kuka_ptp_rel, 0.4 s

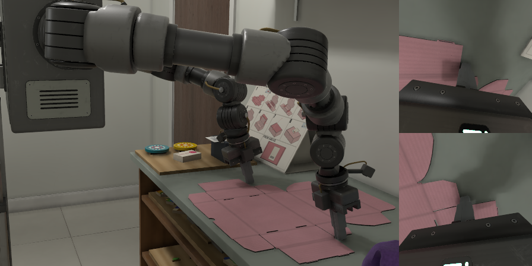R joints 86 28 -119 73 -54 -6 138, 638 -305 814, 21 -6 -98, -1 -100 6, 0. L joints 77 14 -100 71 -61 -22 54, 636 117 815, 30 -3 -95, 95 0 30, 0. Torso joints 765. Camera -57 -1097 1264, 39 90 -22, 92 -39 2

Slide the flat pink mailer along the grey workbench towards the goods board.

R: PTP_REL {A1 -0.33, A2 -0.01, A3 1.54, A4 12.15, A5 -3.21, A6 -7.20, A7 10.08}
R: GRIP(0.5)
L: PTP_REL {A1 -0.57, A2 8.62, A3 -0.43, A4 15.28, A5 -1.55, A6 -4.88, A7 5.76}
L: GRIP(0.3)
